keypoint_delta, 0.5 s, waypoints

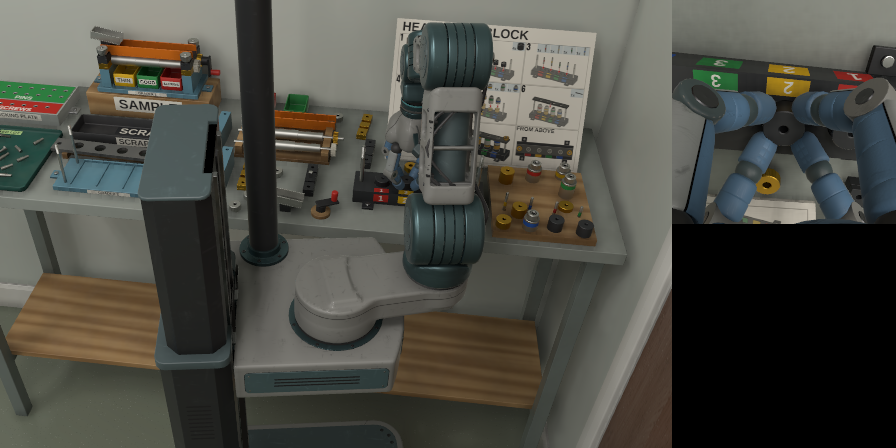R 174 916 1213, -1 100 0, -71 0 71, 23, tips 0 -21 157, 21 0 157, 0 21 157, -21 0 157. Base. Camera 963, 2 65 76, 100 -3 0

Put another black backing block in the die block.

R500500500503500497497500504t500496500i504500500m500503500r497500500 B500500500
